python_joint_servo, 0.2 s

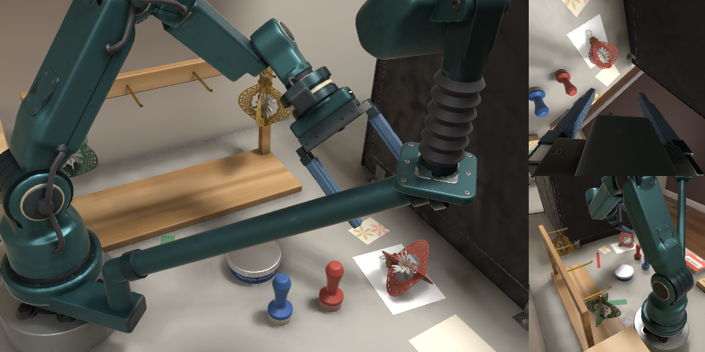R joints 36 29 107 -67 55 2, 172 -359 151, -30 -72 -63, 27 -70 66, 80. Camera -378 -377 578, 76 24 -60, 31 -95 2
arm.servo_j([0.624, 0.501, 1.863, -1.175, 0.959, 0.039])
arm.gripper.move(0.080)

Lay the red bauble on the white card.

arm.servo_j([0.619, 0.499, 1.854, -1.166, 0.968, 0.028])
